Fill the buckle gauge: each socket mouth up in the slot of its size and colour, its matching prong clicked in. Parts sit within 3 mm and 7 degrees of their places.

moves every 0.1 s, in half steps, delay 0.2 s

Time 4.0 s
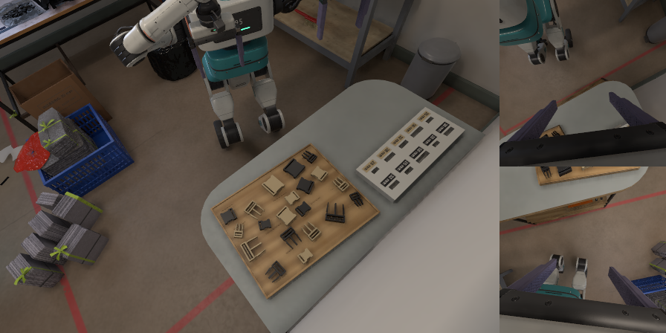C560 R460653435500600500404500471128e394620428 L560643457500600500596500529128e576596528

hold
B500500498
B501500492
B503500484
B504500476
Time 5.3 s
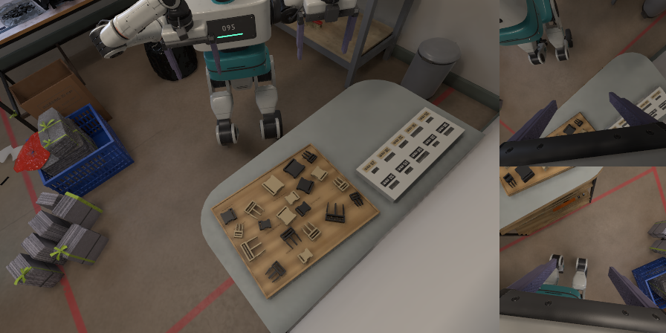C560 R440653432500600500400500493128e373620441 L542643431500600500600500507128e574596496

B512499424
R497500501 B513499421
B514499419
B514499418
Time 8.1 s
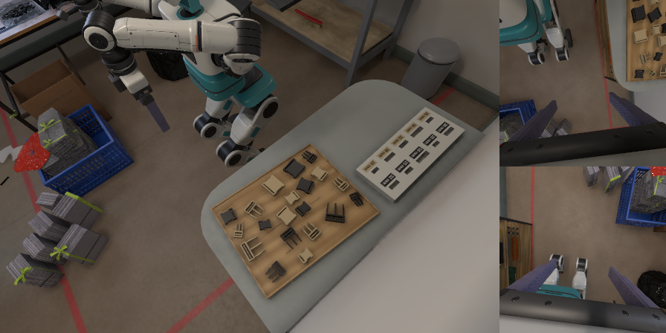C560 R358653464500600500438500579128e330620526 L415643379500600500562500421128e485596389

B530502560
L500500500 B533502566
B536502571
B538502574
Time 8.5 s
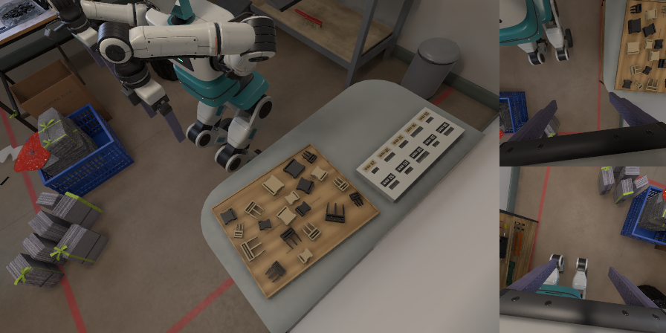C560 R356653441500600500426500567128e318620499 L426643367500600500574500433128e494596389

B539503577
R501500498 L502500501 B540503580
B541503582
B541503582
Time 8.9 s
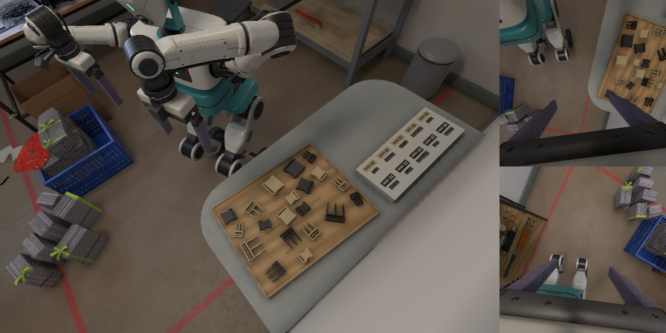C560 R358653414500600500414500551128e309620459 L442643355500600500586500449128e505596391

B541503582
B541503581
B540503579
B538503576
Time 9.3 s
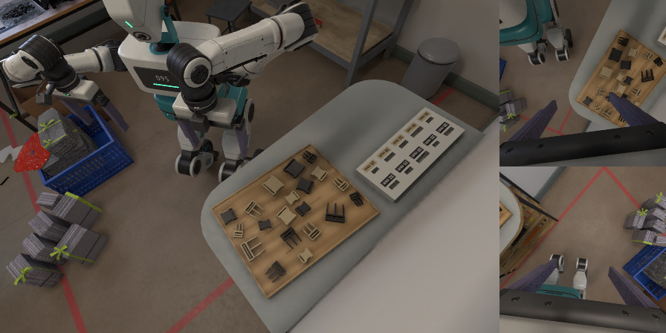C560 R371653379500600500403500525128e310620413 L468643346500600500597500475128e517596397

B536503572
B534502568
B532502563
L500500500 B529502558
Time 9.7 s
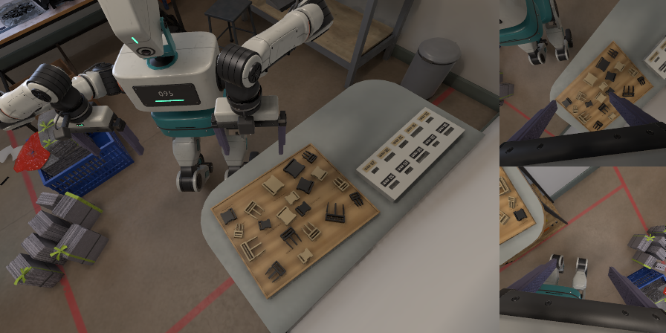C560 R388653353500600500400500502128e321620372 L490643343500600500600500498128e526596404

B525501551
R499500502 L500500500 B522501544
B519500536
B515500529
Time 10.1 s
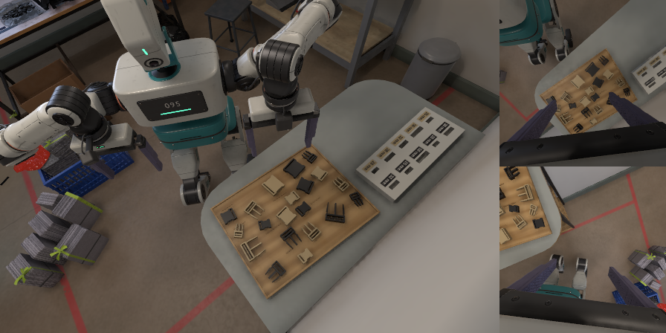C560 R404653337500600500401500485128e336620343 L506643345500600500599500515128e532596411

L498500499 B510500521
B506500513
R497500501
hold
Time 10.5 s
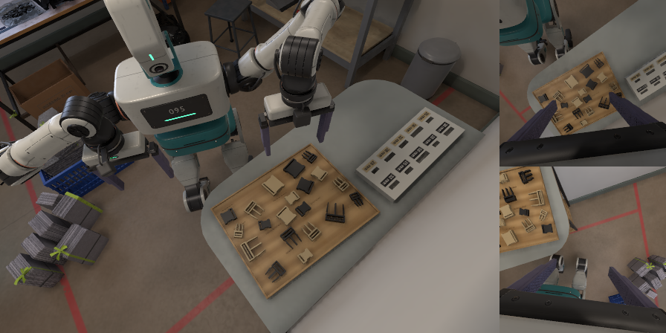C560 R412653331500600500402500478128e345620329 L513643346500600500598500522128e534596415

hold
L500500500
hold
hold
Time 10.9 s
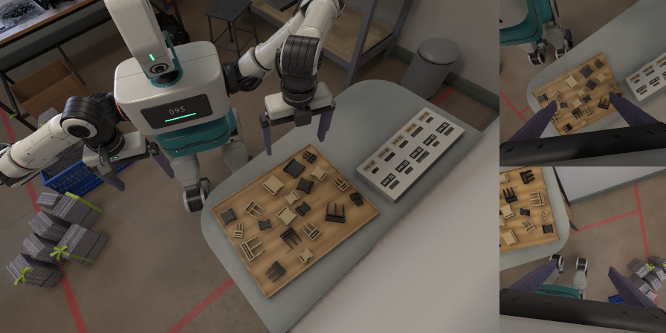C560 R413653331500600500403500477128e346620328 L514643346500600500597500523128e534596415

R484500497e479494509 L500500500500500500460
R463500495e457488519 L500500500500500500460
R442500493e436486529 L500500500500500500460
R426500490e423486539
R408500487e409488551 L500500500500500500460
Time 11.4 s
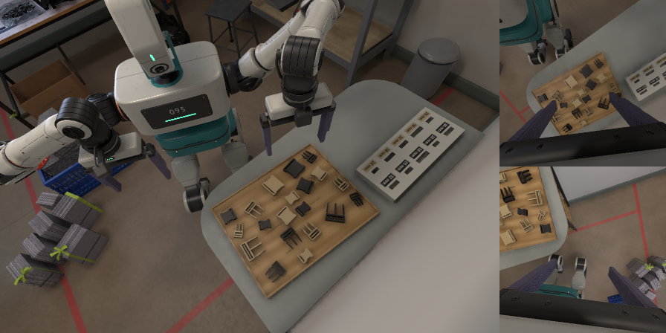C560 R409653330500600500403500477128e341619330 L514643346500600500597500523128e534596415

R397498487e404492562 L500500500500500500469
R393498487e411498567
R391500486e420506566 L500500500
R391500484e429510565
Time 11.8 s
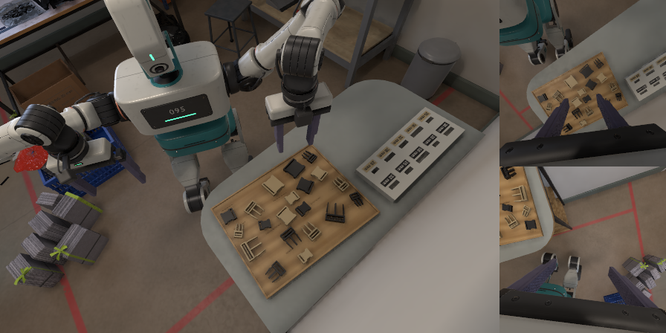C560 R393653328500600500403500477128e322616341 L514643346500600500597500523067e535596415

R395500486e439516561
R410500488e455516550
R426500490e468506545
R445498492e479498535
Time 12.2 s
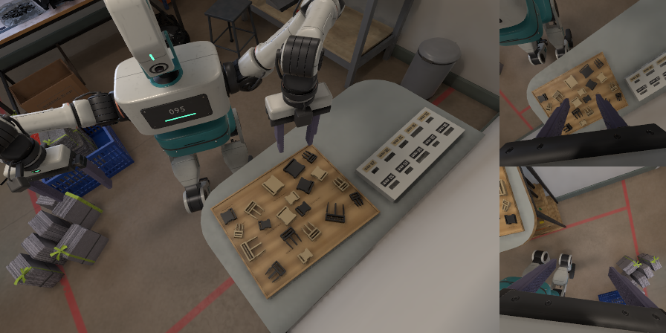C560 R369653325501600500403501477128e306619356 L514643346500600500597500523065e535596415

R463498495e487498525
R482500497e495498513
hold
hold
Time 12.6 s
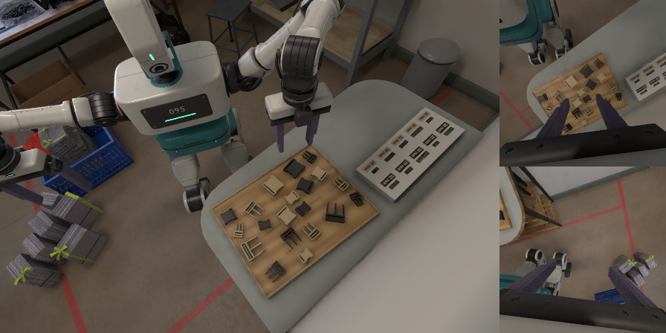C560 R354653323501600500403501477128e300620364 L514643346500600500597500523065e534596415

R500500500
hold
L502500501500498500500
L505498504500494500500
L510496507497488501500
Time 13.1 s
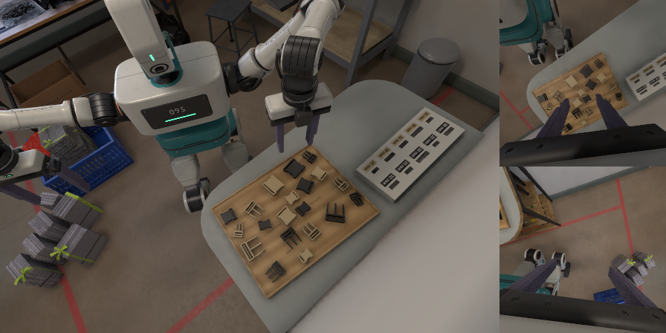C560 R353653323500600500403500477128e300620364 L514643346500600500597500523065e534596415

L518496510497480503500
L523496512496472505500
L529494514493466506500e511506535
L532494518492460508500e511508541
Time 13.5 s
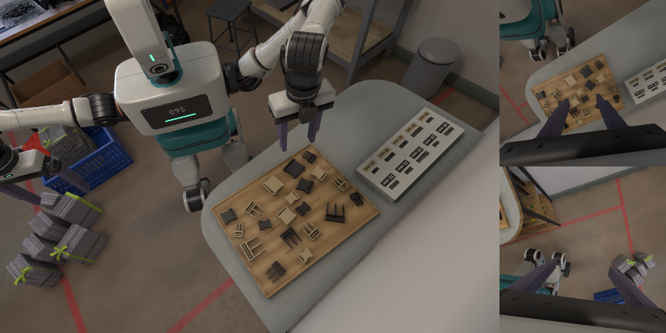C560 R353653323500600500403500477128e300620364 L515643347499600499596501529065e535596418

L535496521493454510500e514514545
L538498523494450515500e517522546
L539500525493446517500e518526549
L537504526494442519500e518532551
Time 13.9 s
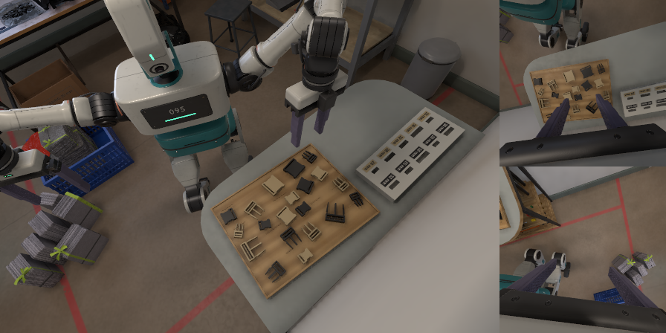C560 R353653323500600500403500477128e300620364 L523642351494600492581510558065e538599426

L535508526495440522500e520538550
L533512525497438527500e521544548
L527518522499436532500e522550546
L521524517502436536500e521556542
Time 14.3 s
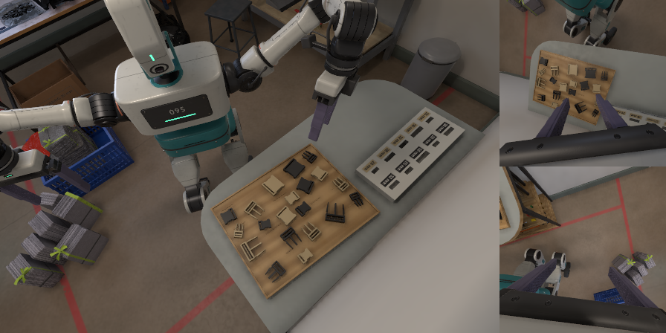C560 R353653323500600500403500477128e300620364 L531642357484597483546523586065e543606437

L514526513505436539500e522560535
L506528507508438543500
L496530498511442546500
L486532492515446547500e524574506
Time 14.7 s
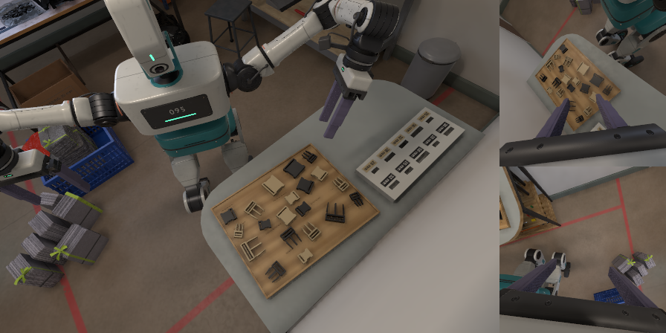C560 R353653323500600500403500477128e300620364 L536647360469591472493528596065e548619446

L476532485520450550500e524578495
L468534482527456548500e520566483
L461536484535460545500e520564474
L457540488542466539500e518560467
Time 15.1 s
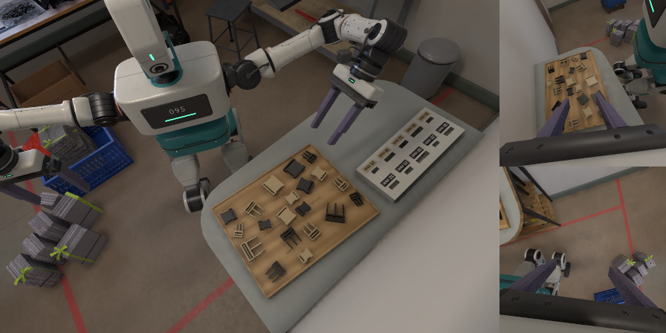C560 R353653323500600500403500477128e300620364 L533654359451580464448506585065e553634448

L456544492547472533500e515548459
L458550495551476524500e511540453
Re502498501 L463554495552480516500e510532450
L467556497552482507500e509524447
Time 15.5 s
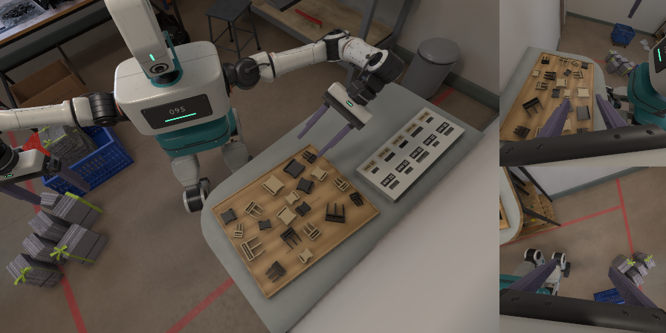C560 R353653323500600500403500477128e300620364 L524662356437572473432465564065e557647441

Re499500502 L470556498555484499500e505516441
L474556500551486491500e506508444
L481548503547486485500e503500447
Re500500500 L484544506545486482500e500494450
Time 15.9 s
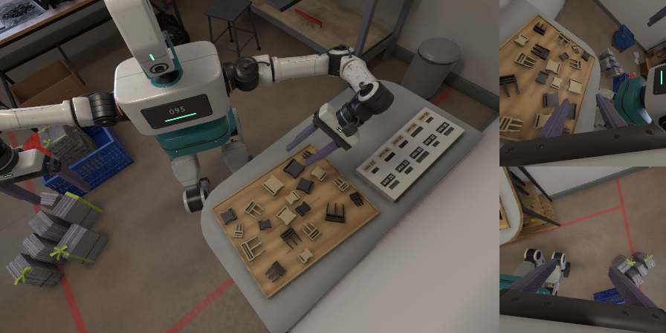C560 R353653323500600500403500477128e300620364 L516674355435575493428440535065e558652430

L489538506542486479500e499488452
Re500498500 L495532507537486474500e496484453
Re502500501 L500526506534486471500e495480456
L504520506530486471500e493478460
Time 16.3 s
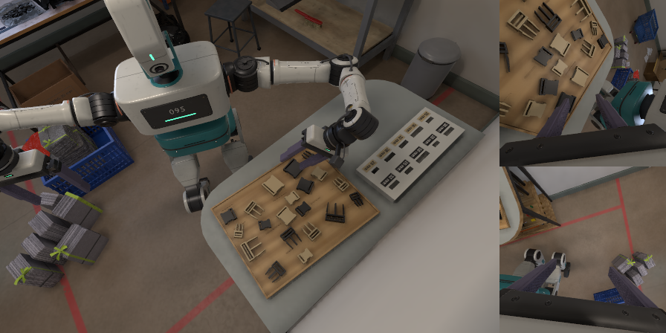C560 R353653323500600500403500477128e300620364 L513684356445582514418444507065e558651418

L508516506526486470500e494476469
L512512507523486471500e493476471
L515510506521486472500e492476473
L515506506516488472500e492476477
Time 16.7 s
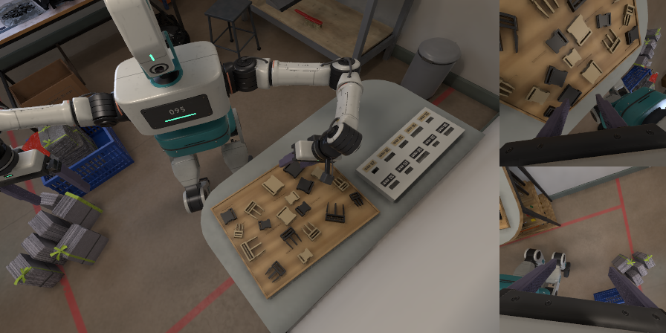C560 R353653323500600500403500477128e300620365 L514689358462588529408464486065e557646410

L515502506513490475500e493476482
L514502504511490479500e494482484
L512500503510490482500e495486487
L512500503506492485500e496490490
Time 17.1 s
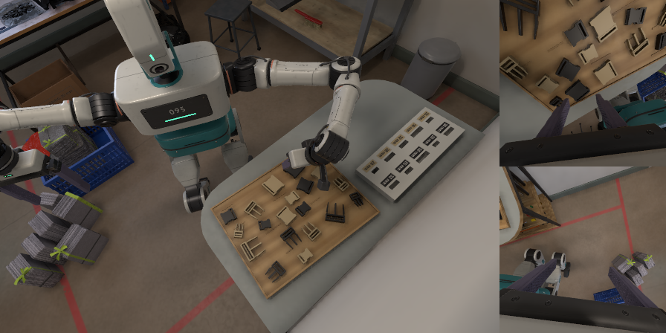C560 R353653323500600500403500477128e300620365 L517690359477590538404487474065e555641405

L508500501505496489500e496488494
L504500502502498494500e497492497
hold
hold
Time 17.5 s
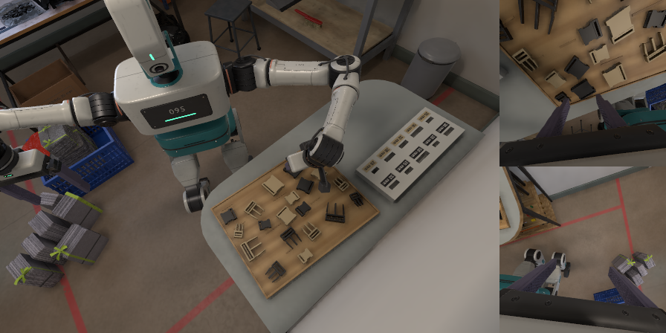C560 R353653323500600500403500477128e300620365 L519690360485590541405499468065e554638402

hold
L500504500500494500500
L500506500502488501500
L502510501502482501500e502490512
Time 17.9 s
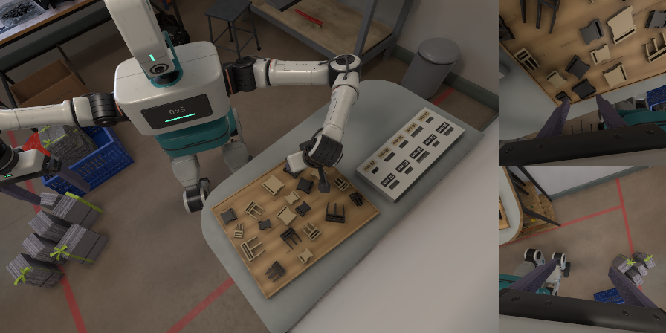C560 R353653323500600500403500477128e300620365 L520690360485590541406500467065e554638402

L502514501502478501500
L499514502504472502500
L499516502506470502500
L500518500503470503500
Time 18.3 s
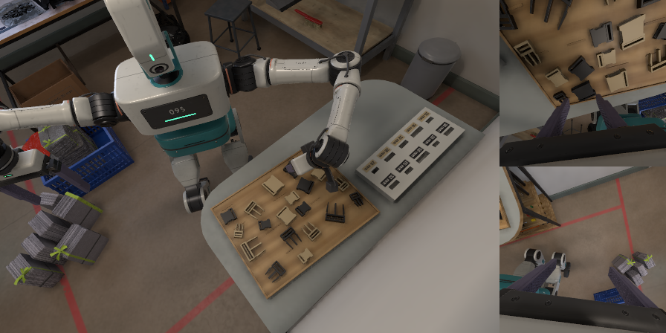C560 R353653323500600500403500477128e300620365 L520693360479589540412500453065e554637405

L500516500503470503500
L500514500504474502500
L500512500502480501500
L500510500500486500500
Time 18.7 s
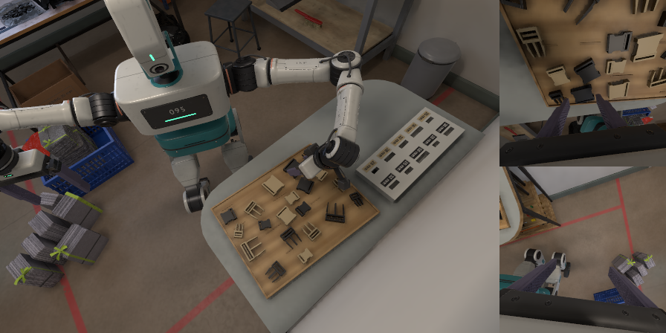C560 R353653323500600500403500477128e300620365 L520696360468587537425500434065e556640408

L500506500500490500500
hold
L500500500500498500500
hold
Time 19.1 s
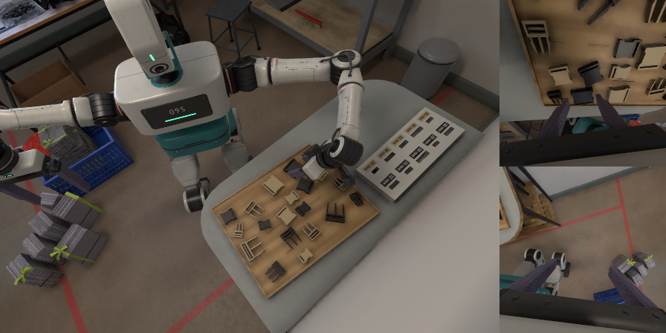C560 R353653323500600500403500477128e300620365 L520698360464587534431500427065e557641411

hold
L500510500
L500520500
L500524500
L500522500
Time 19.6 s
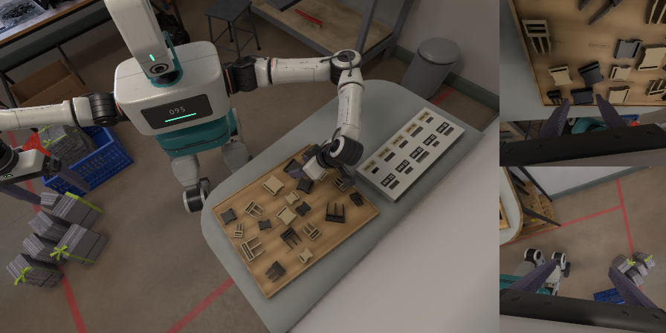C560 R353653323500600500403500477128e300620365 L520698360464587534432500427065e557642411

L500516500
L500510500
hold
hold
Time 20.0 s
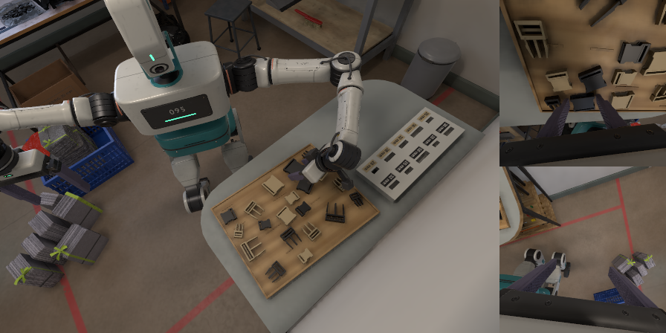C560 R353653323500600500403500477128e300620365 L520703360464587534432500427065e557643411

L500500500500500500460
L500500500500500500460
L500500500500500500460
hold
L500500500500500500490
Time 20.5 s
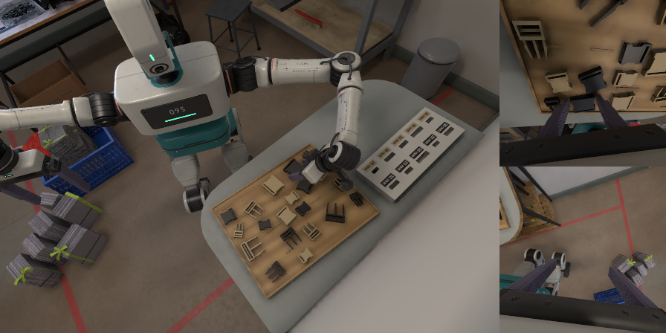C560 R353653323500600500403500477128e300620365 L520704360464587534432500427059e557643411

L500500500500500500490
L500498500500500500490
L500492500
L500484500
L500480500
L500480500
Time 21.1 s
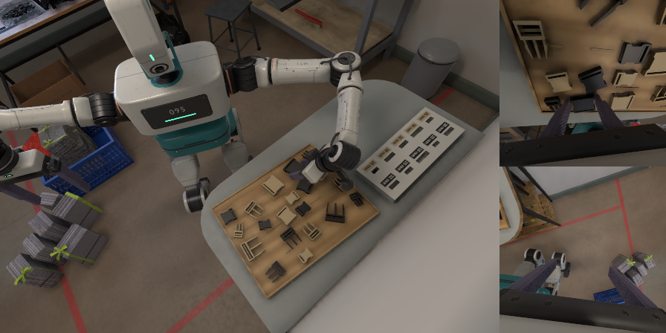C560 R353653323500600500403500477128e300620365 L520704360464587534432500427057e557643411

L500488500
L500496500
hold
hold
